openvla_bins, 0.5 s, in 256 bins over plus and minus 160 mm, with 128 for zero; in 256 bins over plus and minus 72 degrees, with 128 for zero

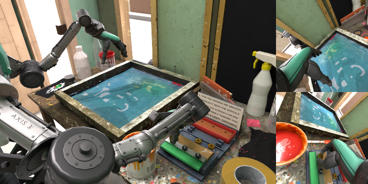R 119 154 737, 6 86 51, -20 -49 85, 7, tips 17 33 124, 15 64 125, 7 45 63, -10 43 56, -22 42 51. L -107 -155 988, 7 86 51, -81 35 -48, 96, tips 15 12 123, 21 -106 124, 4 -106 125, -13 -107 122, -28 -104 102. Base. Camera 597, -7 -86 -51

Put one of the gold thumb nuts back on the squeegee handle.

127 129 128 132 196 169 0 128 131 127 129 124 127 128 128 128 128 128 128 128 128 128 128 128 128 128 128 128 255 128 128 128 128 128 128 128 128 128 128 128 128 128 128 128 128 128 128
